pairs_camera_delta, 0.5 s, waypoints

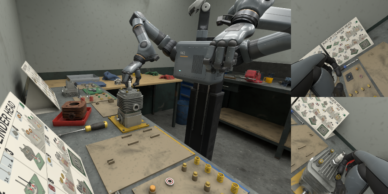R -73 -51 828, -4 95 30, -76 17 -63, 7, tips 17 30 108, 25 63 109, 6 44 75, -13 40 67. L 201 -64 441, -4 96 29, 77 -16 62, 6, tips 17 -30 108, 25 -62 109, 6 -44 75, -13 -40 66. Base. Camera 379, 4 -95 -29

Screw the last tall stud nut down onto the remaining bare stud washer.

R: position x=-1 y=+1 z=+1 rotation rx=-0.1 ry=+0.1 rz=+0.0 grip=+1 thumb thumb_x=+0 thumb_y=+0 thumb_z=+0 index index_x=-1 index_y=-1 index_z=+0 middle middle_x=+0 middle_y=+0 middle_z=+0 ring ring_x=+0 ring_y=+0 ring_z=-1 | L: position x=+0 y=+0 z=+0 grip=-1 thumb thumb_x=+0 thumb_y=+0 thumb_z=+0 index index_x=+0 index_y=+1 index_z=+0 middle middle_x=+0 middle_y=+1 middle_z=+0 ring ring_x=+0 ring_y=+0 ring_z=-1 | base forward=+0 left=+0 turn_left=+0.0
